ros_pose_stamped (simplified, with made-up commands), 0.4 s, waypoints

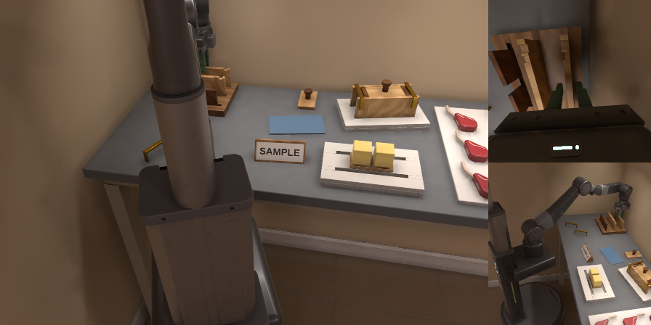R 783 -83 94, 0 0 -100, 92 -40 0, 26. Base. Camera -524 -8 704, 77 -12 -63, -18 -98 -4
pose: {position: {x: 0.7827, y: -0.0830, z: 0.0942}, orientation: {x: -0.836, y: -0.548, z: -0.002, w: 0.000}}
gripper: {position: 0.0257}
base: {forward: 0.0000, left: 0.0000, turn_left: 0.000}

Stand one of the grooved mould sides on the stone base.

pose: {position: {x: 0.7825, y: -0.0831, z: 0.0946}, orientation: {x: -0.836, y: -0.549, z: -0.002, w: 0.000}}
gripper: {position: 0.0000}
base: {forward: -0.0002, left: -0.0001, turn_left: 0.000}
